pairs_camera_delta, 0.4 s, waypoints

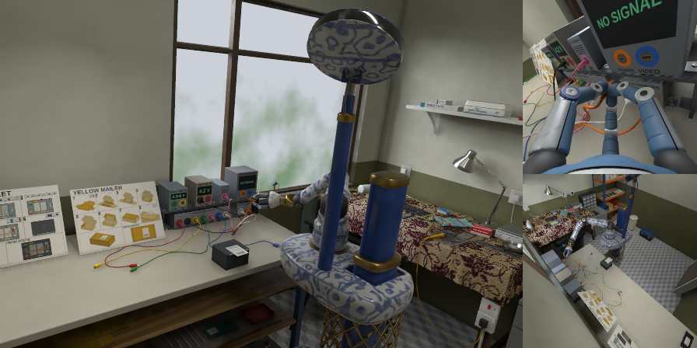R -44 137 2127, -98 -2 21, 15 64 75, 1, tips 0 -11 146, 4 2 142, -7 7 145. Base. Camera 818, 9 -96 -26

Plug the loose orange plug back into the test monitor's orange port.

position x=-15 y=-11 z=+5 rotation rx=-4.9 ry=+1.8 rz=+12.1 grip=-1 thumb thumb_x=+0 thumb_y=+9 thumb_z=-4 index index_x=-5 index_y=-2 index_z=-3 middle middle_x=+11 middle_y=-9 middle_z=-8 | base forward=+0 left=+0 turn_left=+0.0
